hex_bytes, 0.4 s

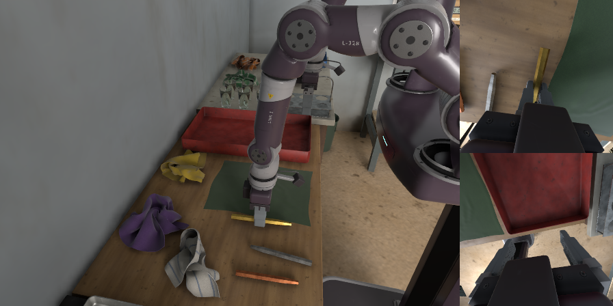R 257 468 1013, 0 100 0, 26 0 97, 94. L 71 618 624, -1 100 1, 19 0 98, 15. Base. Camera 1419, -1 55 84, 100 2 0

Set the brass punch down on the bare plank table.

8008008008008008000007ED8A36CC7FC80498BFF8800800800
